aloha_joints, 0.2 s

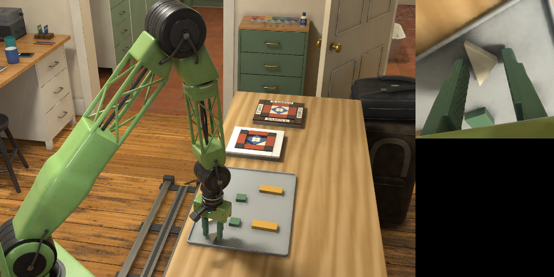R joints 20 37 137 0 6 -38, 575 -185 833, 0 0 -100, -30 95 0, 39. Torso joints 620. Base. Camera -309 -1047 1886, 62 61 -49, 70 -71 -1
[0.345, 0.639, 2.390, 0.008, 0.109, -0.658, 0.37, 0.620, 0.000, 0.000, 0.000]

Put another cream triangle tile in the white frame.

[0.345, 0.639, 2.390, 0.008, 0.109, -0.658, 0.22, 0.620, 0.000, 0.000, 0.000]
